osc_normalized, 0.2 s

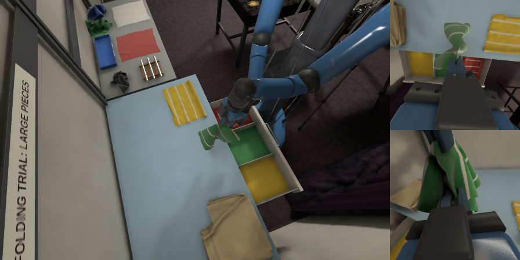R 573 -59 998, 99 -5 -11, -5 -100 0, 18. L 588 -59 1096, 18 -12 -98, -54 -84 0, 3. Base. Camera 923 110 1826, -28 -30 -91, -67 74 -4

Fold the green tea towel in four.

[0.007, 0.006, -0.001, 0.000, 0.000, 0.000, 0.72, 0.000, 0.000, 0.000, 0.000, 0.000, 0.000, 0.90, 0.000, 0.000, 0.000]
